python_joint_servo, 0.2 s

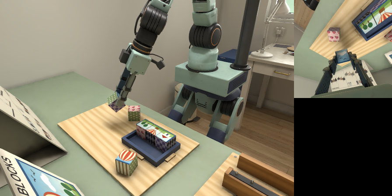R joints 1 13 7 127 -45 32 -108, 478 -55 126, 30 -32 -90, 51 85 -13, 44. Torso joints 303. Base. Camera 860 475 453, -62 -64 -46, -71 71 -2
arm.servo_j([0.024, 0.224, 0.130, 2.212, -0.787, 0.560, -1.884])
arm.gripper.move(0.044)
torso.move(0.303)
base.move(0.000, 0.000, 0.000)

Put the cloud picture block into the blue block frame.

arm.servo_j([0.118, 0.263, 0.220, 2.108, -0.558, 0.644, -2.227])
arm.gripper.move(0.032)
